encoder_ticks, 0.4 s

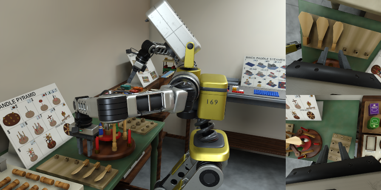R joints 130 74 -103 138 -87 83 56, 366 -239 284, 47 7 -88, 15 -99 0, 33. L joints 98 54 -110 106 -89 75 -49, 427 245 87, -1 -1 -100, 98 -18 -1, 33. Torso joints 356. Base. Camera -2 1178 642, 19 -94 -29, -98 -21 2
3527,2889,879,3613,1059,2992,2680,33,3160,2661,793,3256,1037,2905,1493,33,356,0,0,2048

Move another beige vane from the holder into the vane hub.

3539,2891,851,3621,1047,2979,2684,33,3120,2653,789,3246,1002,2877,1500,33,363,0,0,2048
